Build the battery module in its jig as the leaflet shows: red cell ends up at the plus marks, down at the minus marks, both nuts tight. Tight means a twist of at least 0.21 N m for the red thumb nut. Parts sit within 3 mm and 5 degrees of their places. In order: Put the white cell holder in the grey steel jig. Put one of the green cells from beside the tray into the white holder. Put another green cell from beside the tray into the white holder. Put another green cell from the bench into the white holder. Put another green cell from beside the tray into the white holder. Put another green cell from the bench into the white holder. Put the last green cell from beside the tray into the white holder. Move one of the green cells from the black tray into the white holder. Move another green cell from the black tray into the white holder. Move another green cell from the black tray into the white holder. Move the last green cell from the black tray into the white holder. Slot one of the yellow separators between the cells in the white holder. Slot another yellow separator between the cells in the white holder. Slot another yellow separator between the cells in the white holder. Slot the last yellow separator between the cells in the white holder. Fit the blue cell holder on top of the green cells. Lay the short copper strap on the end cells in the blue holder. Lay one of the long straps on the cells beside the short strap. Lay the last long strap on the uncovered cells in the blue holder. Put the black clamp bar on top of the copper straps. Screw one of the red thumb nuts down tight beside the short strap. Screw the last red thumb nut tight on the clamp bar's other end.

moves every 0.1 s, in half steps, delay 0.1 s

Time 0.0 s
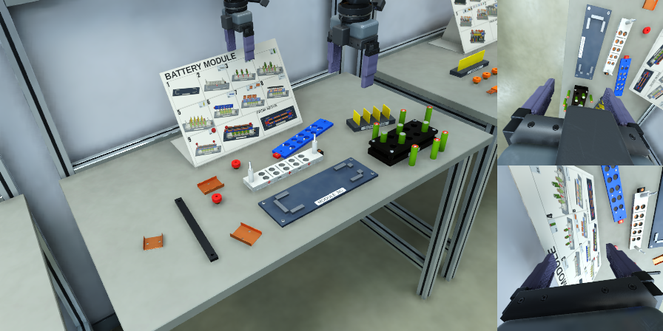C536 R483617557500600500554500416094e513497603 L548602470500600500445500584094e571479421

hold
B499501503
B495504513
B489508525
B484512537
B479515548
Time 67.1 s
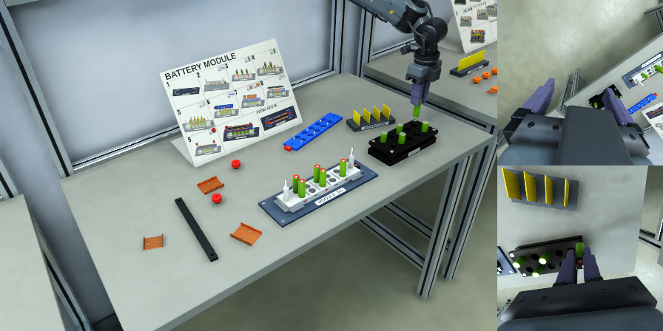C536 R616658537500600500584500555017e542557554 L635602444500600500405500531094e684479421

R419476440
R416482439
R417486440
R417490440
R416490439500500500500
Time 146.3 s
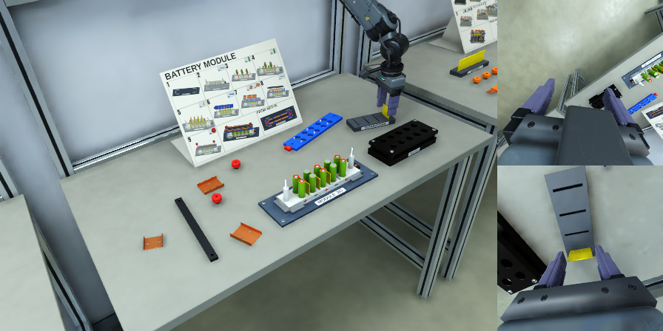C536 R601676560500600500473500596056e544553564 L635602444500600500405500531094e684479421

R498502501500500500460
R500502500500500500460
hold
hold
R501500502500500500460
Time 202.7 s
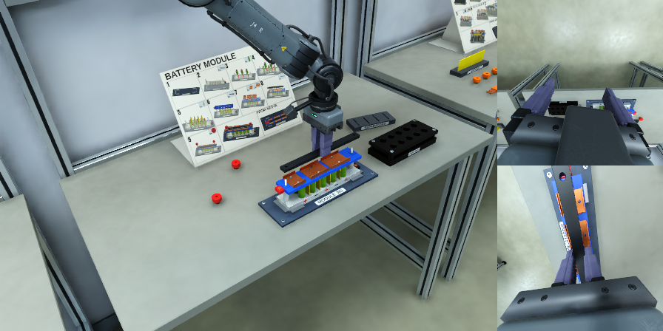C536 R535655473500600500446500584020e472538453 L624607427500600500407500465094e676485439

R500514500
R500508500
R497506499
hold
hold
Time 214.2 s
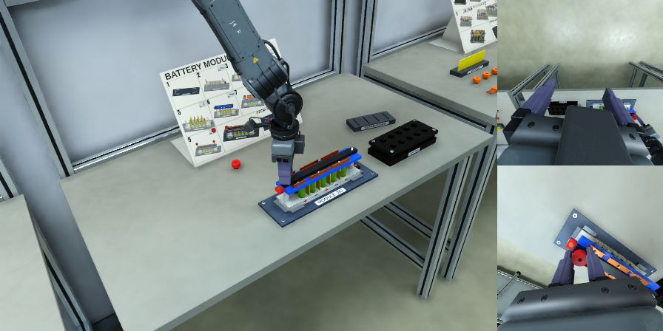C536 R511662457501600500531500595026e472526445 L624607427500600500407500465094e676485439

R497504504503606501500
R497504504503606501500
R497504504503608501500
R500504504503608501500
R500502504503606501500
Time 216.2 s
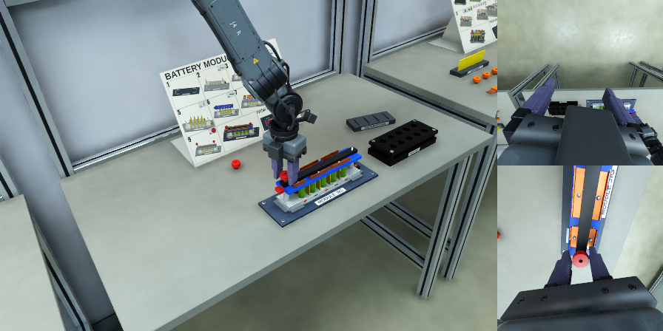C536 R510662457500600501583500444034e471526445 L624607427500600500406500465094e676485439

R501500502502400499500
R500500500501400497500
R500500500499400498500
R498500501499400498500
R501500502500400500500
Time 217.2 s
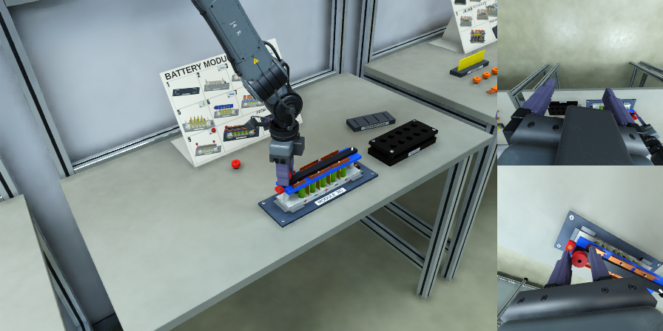C536 R510662458501600501523499597034e472526445 L624607427500600500406500465094e676485439

R500500500500398500500
R500500500500400500500
R500500500499400498500
R500500500499400498500
R500500500499400498500
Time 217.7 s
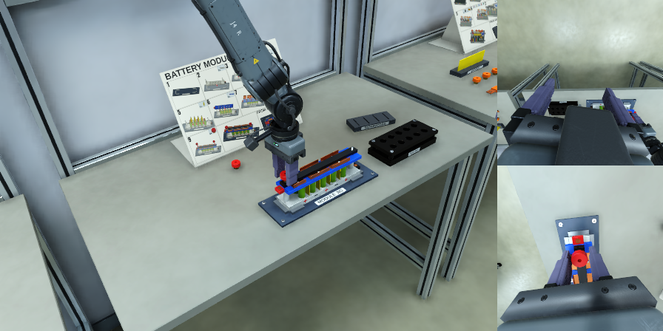C536 R510662458500600501432499573034e472526445 L624607427500600500406500465094e676485439

R501500502500400500500
R498500501500400500500
R500500500499400498500
R499500498499398498500
R500500500499398498500
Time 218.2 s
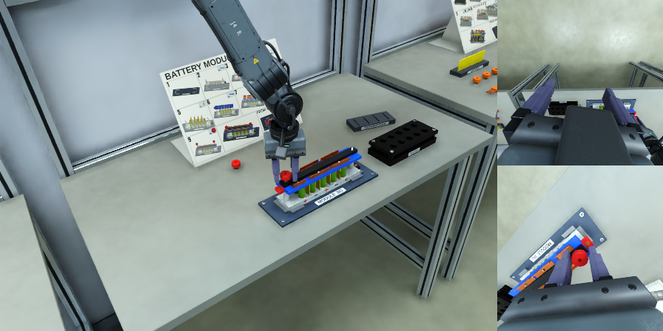C536 R510662458500600501401500485034e472526445 L624607427500600500406500465094e676485439

R500500500499400498500
R500500500500400500500
R500500500500400500500
R500500500499400498500
R500500500499406498500
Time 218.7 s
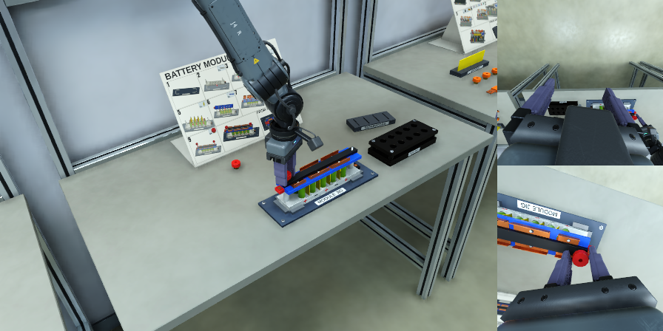C536 R510662458500600501456501410034e472526445 L624607427500600500407500465094e676485439

R500500500500442500500
hold
hold
hold
R500500500500504500483
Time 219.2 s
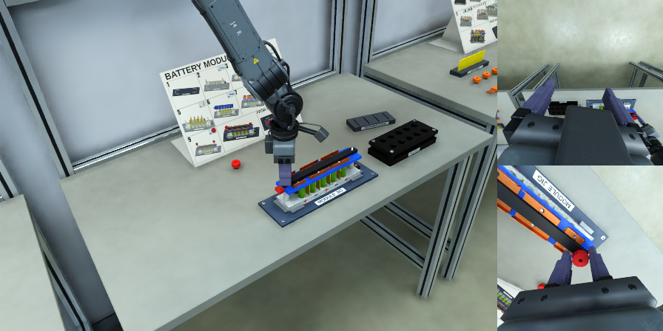C536 R510662457500600501490501400034e472526445 L624607427500600500406500465094e676485439

R500500500500510500500
R500500500500514500500
R500500500500524500500
R499500503500556500500
R499500503501586502500
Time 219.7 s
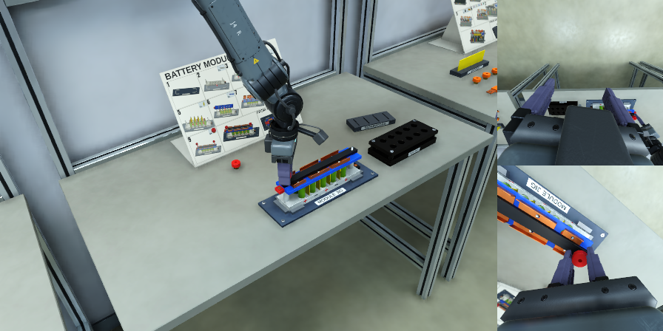C536 R510662457500600500473500404027e472526445 L624607427500600500407500465094e676485439

R499500503503598501500
R499500503500600500500
R499500503501600502500
R499500503503600501500
R499500503503600501500
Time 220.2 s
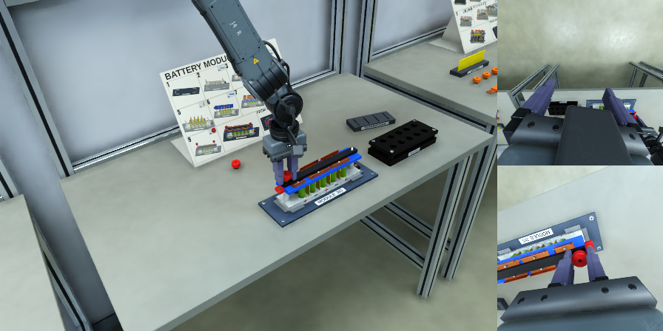C536 R510662457500600501406501466027e472526445 L624607427500600500407500465094e676485439

R499500503501600502500
R499500503501600502500
R499500503503602501500
R499500503503602501500
R499500503503600501500
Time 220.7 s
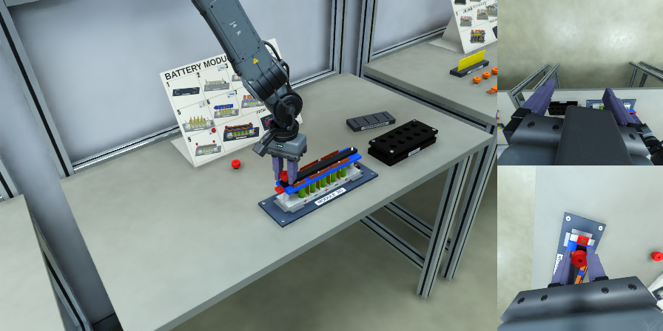C536 R510662457501600500419500559027e472526445 L624607427500600500406500465094e676485439

R499500503503600501500
R499500503503600501500
R499500503504600503500
R499500503504600503500
R499500503503602501500
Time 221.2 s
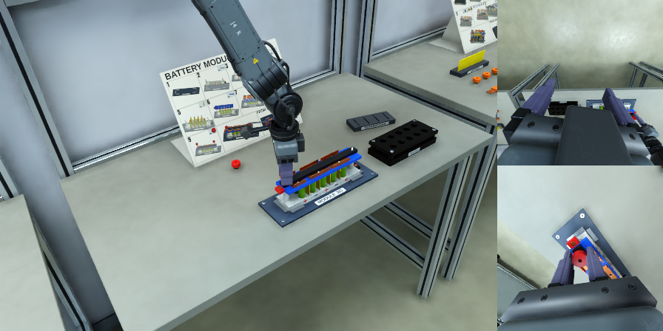C536 R510662457501600500502500600027e471526445 L624607427500600500406500465094e676485439

R499500503503602501500
R499498503503600501500
R499498503503600501500
R499498503503602501500
R499498503503600501500
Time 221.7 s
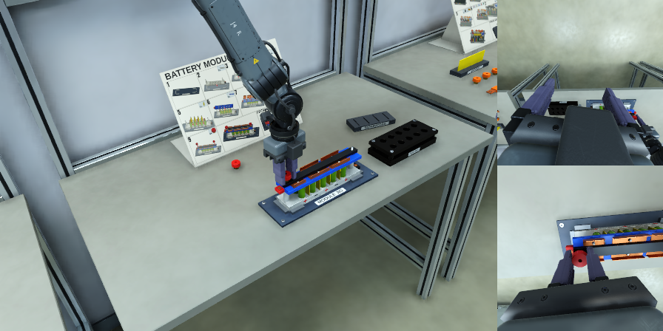C536 R510662457500600500584500554027e471526445 L624607427500600500407500465094e676485439

R499498503502600499500
R499498503502600499500
R499498503503600501500
R499498503503600501500
R499498503502602499500
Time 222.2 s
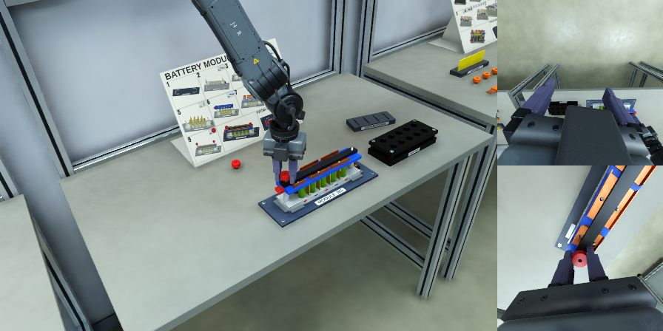C536 R510662457500600500592500461027e471526445 L624607427500600500407500465094e676485439

R499498503502594499500
R499498503503556501500
R499498503503520501500
hold
hold
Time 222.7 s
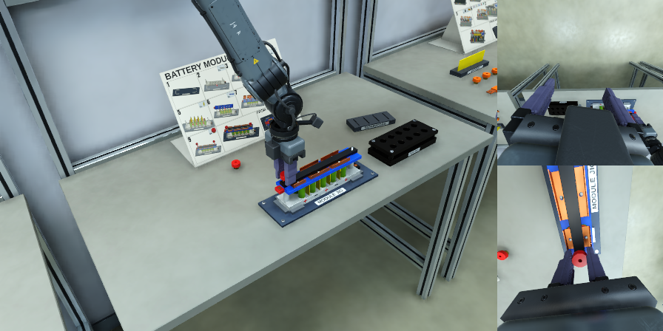C536 R510662457500600500558500418027e471526445 L624607427500600500406500465094e676485439

hold
R499498503502494499510
R499498503502490499507
R499498503501486502500
R499498503500476500500
R499498503502444499500
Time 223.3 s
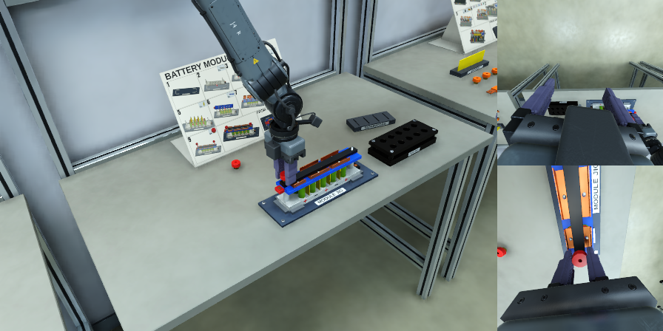C536 R510662457500600500563500422027e471526445 L624607427500600500407500465094e676485439

R501500497500414500500
R503500496500402500500
R500500500500398500500
R500500500499398498500
R499500498499400498500
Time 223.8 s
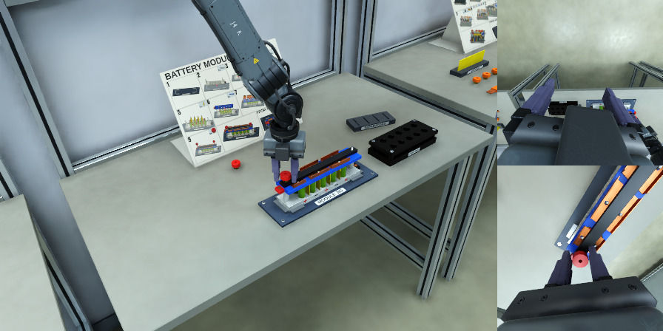C536 R510662458500600501599500489034e471526445 L624607427500600500406500465094e676485439

R499500498500400500500
R500500500500400500500
R503500501499400498500
R500500500499400498500
R500500500500400500500
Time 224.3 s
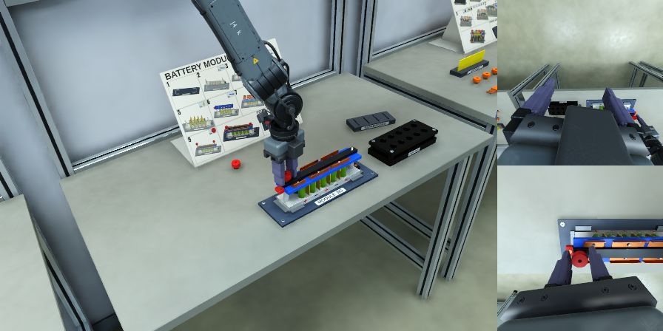C536 R510662458501600501565499576034e471526445 L624607427500600500406500465094e676485439

R500500500500400500500
R500500500500400500500
R498500501500398500500
R500500500499398498500
R500500500501400497500
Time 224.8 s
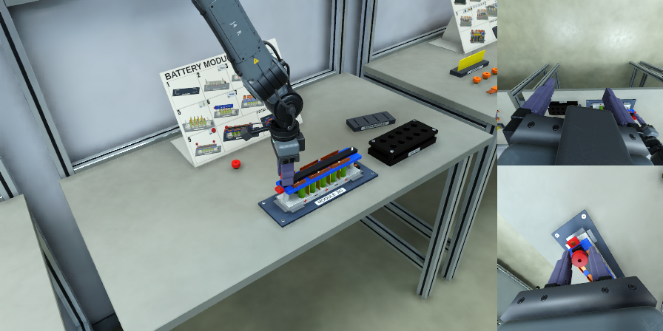C536 R510662458500600501474499597034e472526445 L624607427500600500406500465094e676485439

R500500500500400500500
R502500499499400498500
R500500500499400498500
R499500498500400500500
R500500500500400500500
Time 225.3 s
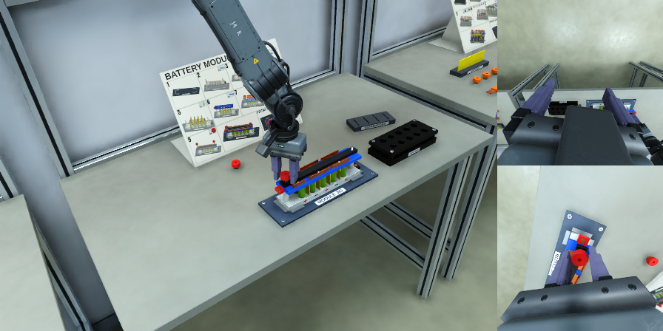C536 R510662458500600501406500533034e472526445 L624607427500600500407500465094e676485439

R502500499499400498500
R500500500499398498500
R500500500499398498500
R498500501499400498500
R498500501500400500500
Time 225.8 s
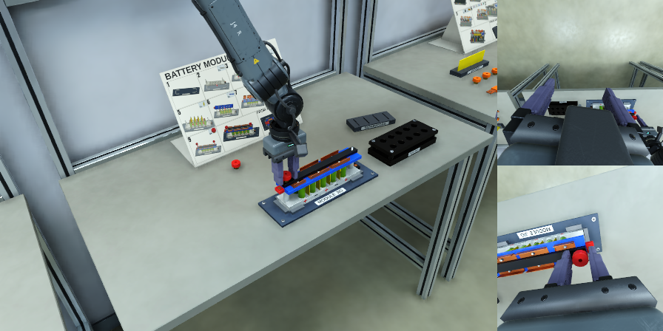C536 R510662457500600501420501440034e472526445 L624607427500600500406500465094e676485439

R500500500500400500500
R503500501501408497500
R500500500500442500500
R498500501500480500500
hold
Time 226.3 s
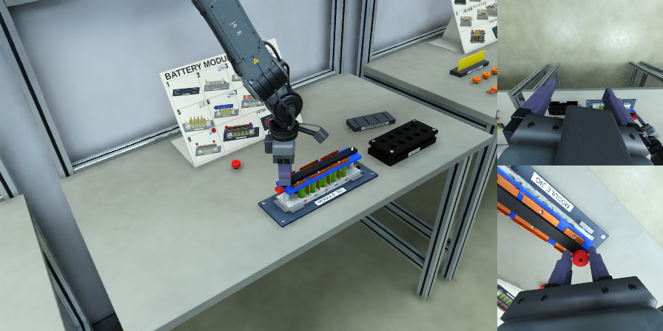C536 R510662457500600501489501401034e472526445 L624607427500600500406500465094e676485439

hold
R501500497500506500483
R502500499500510500500
R500500500500514500500
R500500500500524500500
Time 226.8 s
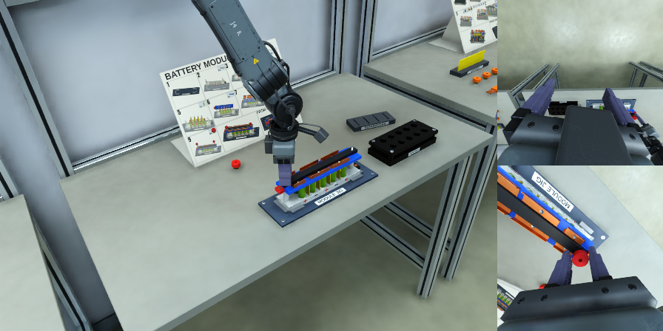C536 R510662457500600501487501401034e472526445 L624607427500600500406500465094e676485439

R499500503501556502500
R499500503501586502500
R499500503501598502500
R499500503501600502500
R499500503501600502500
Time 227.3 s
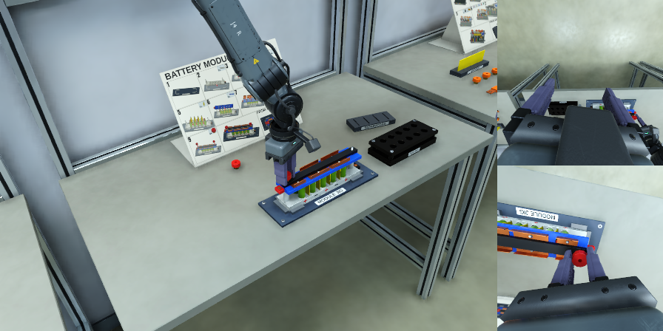C536 R510662457500600501433501426027e472526445 L624607427500600500407500465094e676485439

R499500503501600502500
R499498503501600502500
R499498503501602502500
R499498503504602503500
R499498503504600503500
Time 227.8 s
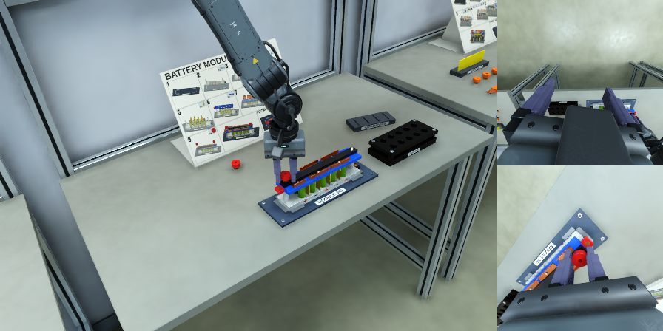C536 R510662457501600500401501514027e472526445 L624607427500600500407500465094e676485439

R499498503502600504500
R499498503502600504500
R499498503503600501500
R499498503503600501500
R499498503503602501500
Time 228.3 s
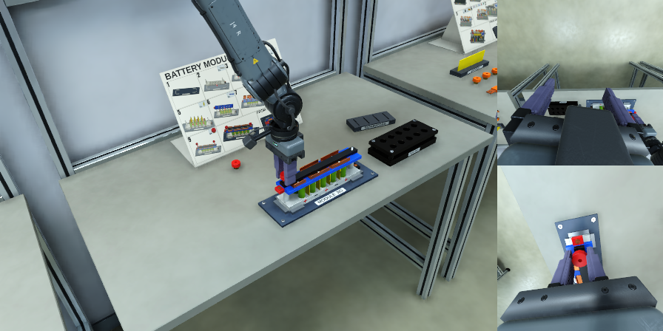C536 R510662457501600500455500589027e472526445 L624607427500600500406500465094e676485439

R499498503503602501500
R499498503503600501500
R499498503503600501500
R499498503504600500500
R499498503504600500500
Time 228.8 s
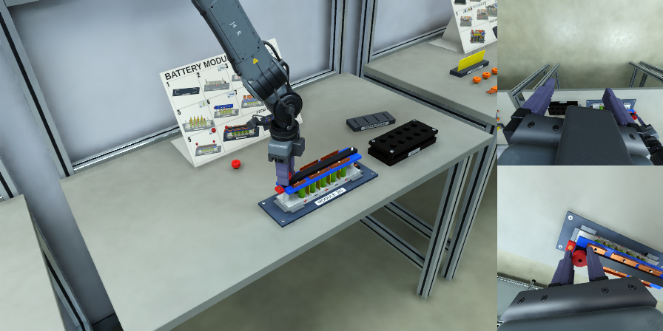C536 R510662457501600499549500587027e471526445 L624607427500600500407500465094e676485439

R499498503503600501500
R499498503503602501500
R499498503503602501500
R499498503502600499500
R499498503502600499500
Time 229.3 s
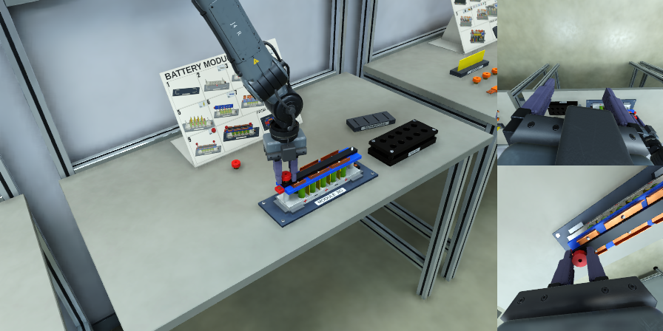C536 R510662457500600500600500508027e471526445 L624607427500600500407500465094e676485439

R499498503503600501500
R499498503503600501500
R499498503501594502500
R499498503503558501500
R499498503503520501500
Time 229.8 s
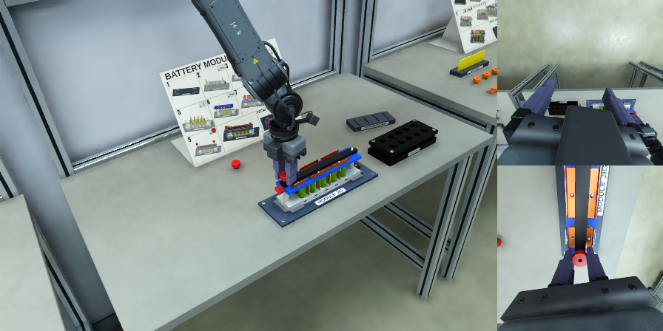C536 R510662457501600500565500424027e471526445 L624607427500600500406500465094e676485439

hold
hold
hold
R499498503503494501510
R499498503503490501508
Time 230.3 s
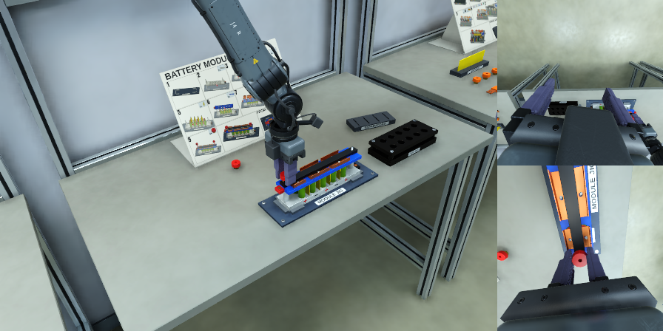C536 R510662457501600500558500419027e471526445 L624607427500600500406500465094e676485439

R499498503503486501500
R499498503503476501500
R499498503500444500500
R501500497500414500500
R499500498500402500500
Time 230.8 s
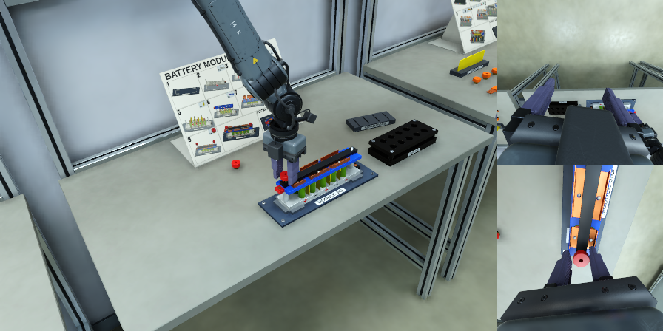C536 R510662458500600501583500444035e471526445 L624607427500600500406500465094e676485439

R501500497499400498500
R500500500500400500500
R500500500500400500500
R500500500502400499500
R500500500500398500500
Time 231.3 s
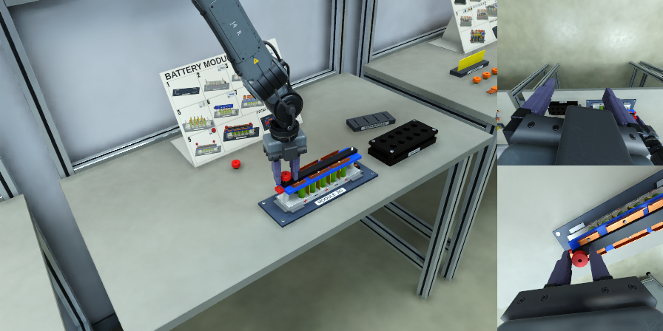C536 R510662458500600501593499536035e471526445 L624607427500600500406500465094e676485439

R500500500499400498500
R501500502501400497500
R500500500499400498500
R500500500499400498500
R498500501500400500500
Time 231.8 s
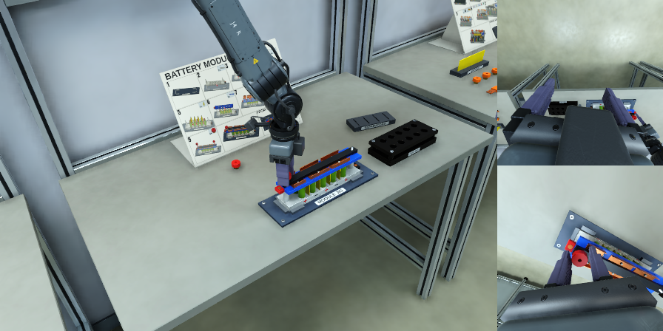C536 R510662458501600501522499597035e472526445 L624607427500600500406500465094e676485439

R499500498500400500500
R502500499499400498500
R500500500499400498500
R500500500499398498500
R500500500499398498500
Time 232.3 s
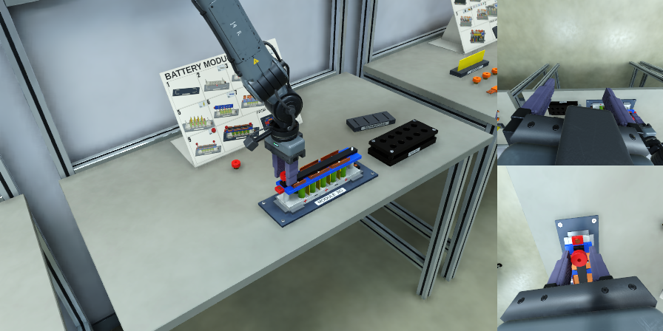C536 R510662458500600501432499574035e472526445 L624607427500600500406500465094e676485439

R500500500500400500500
R500498500500400500500
R502498499499400498500
R500500500499400498500
R498502501499400498500
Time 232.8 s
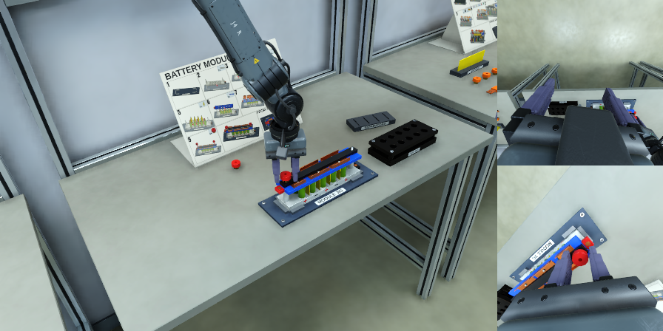C536 R510662457500600501401500485035e472526445 L624607427500600500406500465094e676485439

R498500501499400498500
R500500500500400500500
R500500500500400500500
R502500499499398498500
R500500500499406498500
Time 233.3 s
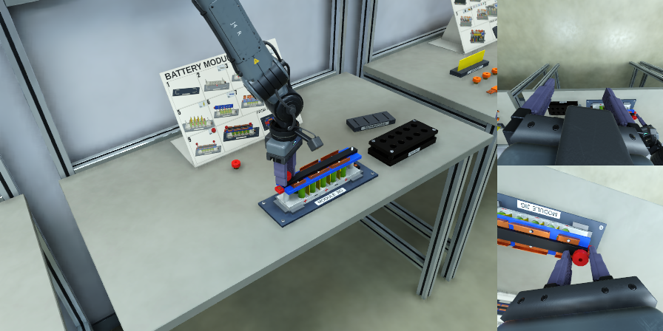C536 R510662458500600501456501410035e472526445 L624607427500600500407500465094e676485439

R500500500500444500500
R500500500500482500500
hold
hold
R500500500500504500482
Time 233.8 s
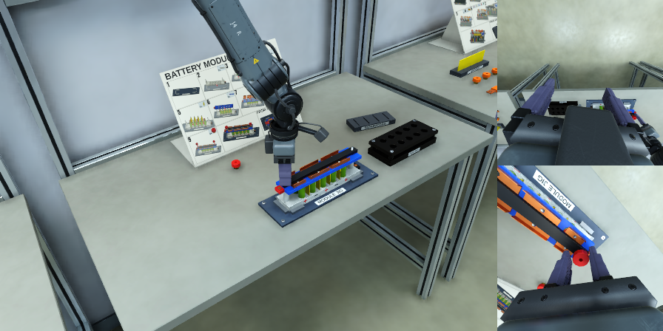C536 R510662458500600501490501400035e472526445 L624607427500600500406500465094e676485439

R500500500500510500500
R500500500500516500500
R500500500500524500500
R501500502502554499500
R501500502503586501500
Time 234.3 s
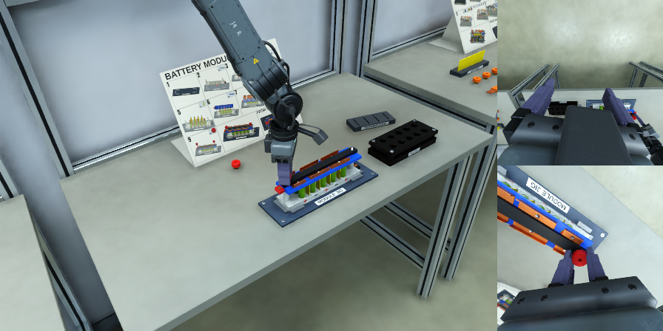C536 R510662457500600501472501404026e472526445 L624607427500600500407500465094e676485439

R501500502501598502500
R499500503501600502500
R501500502501600502500
R501500502501600502500
R499500503501602502500
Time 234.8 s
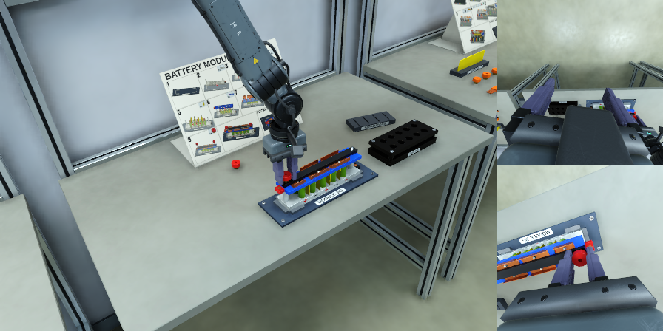C536 R510662457500600501406501466026e472526445 L624607427500600500406500465094e676485439

R499500503501600502500
R499500503503600501500
R499500503503602501500
R499500503503602501500
R499498503503600501500
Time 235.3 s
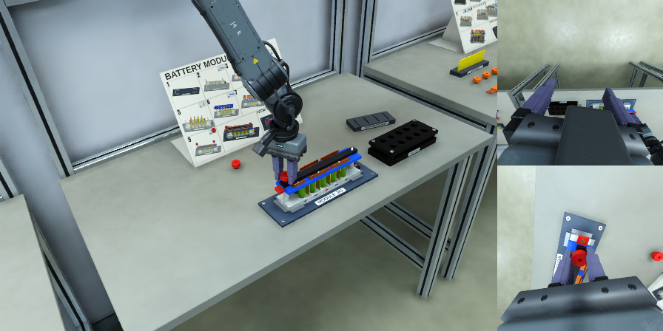C536 R510662457501600500419500559026e472526445 L624607427500600500407500465094e676485439

R499498503503600501500
R499498503504600503500
R499498503504600503500
R499498503503602501500
R499498503503602501500
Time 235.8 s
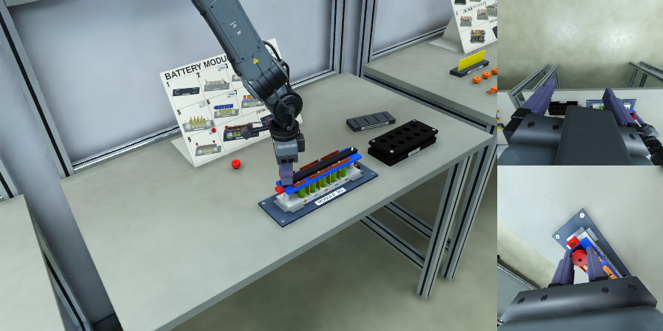C536 R510662457501600500502500600026e472526445 L624607427500600500406500465094e676485439

R499498503503600501500
R499498503503600501500
R499498503504600500500
R499498503504600500500
R499498503503602501500
